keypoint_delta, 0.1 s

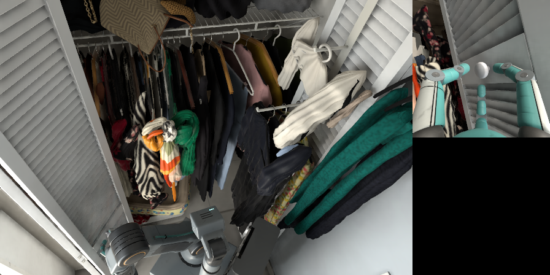R -330 1340 432, -44 50 75, -79 -61 -5, 50, tips 0 -33 147, 28 17 147, -28 17 147. Camera 2222, 6 79 61, 100 -7 0

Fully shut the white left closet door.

R492509514503503499496498498t500501500i500500500m500500500
